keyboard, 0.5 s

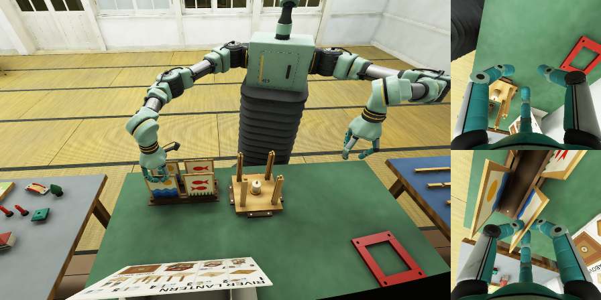R -251 608 513, 0 100 1, 7 1 -100, 9, tips 0 -12 147, 11 7 147, -11 7 147. L 452 513 546, -1 100 0, 89 1 -45, 45, tips 0 31 146, 26 -15 146, -26 -15 147. Base. Camera 763, 0 67 74, 100 0 0

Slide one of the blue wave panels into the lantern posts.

R> x9 thumb 0 1 -1 index -3 -1 -2 middle 7 -4 -2
